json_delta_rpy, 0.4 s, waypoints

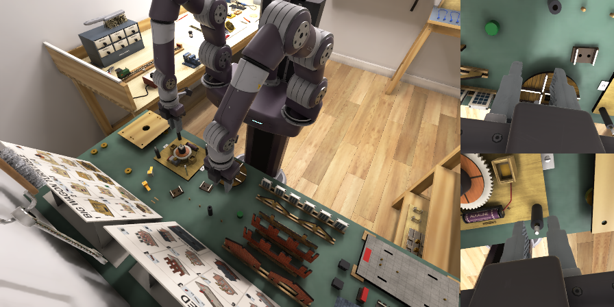R 295 -228 844, 1 0 -100, 2 -100 0, 24. L 426 110 885, -2 0 -100, 0 -100 0, 34. Base. Camera 731 349 1508, -52 -36 -77, -58 82 1

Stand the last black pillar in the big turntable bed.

{"right": {"position": {"x": 62.9, "y": -18.9, "z": 47.0}, "rotation": {"roll": -0.1, "pitch": 0.4, "yaw": 15.1}, "grip": 0.33}, "left": {"position": {"x": 58.7, "y": -13.2, "z": -35.4}, "rotation": {"roll": -0.2, "pitch": -0.7, "yaw": 0.0}}, "base": {"forward": 0.0, "left": -0.2, "turn_left": 0.0}}
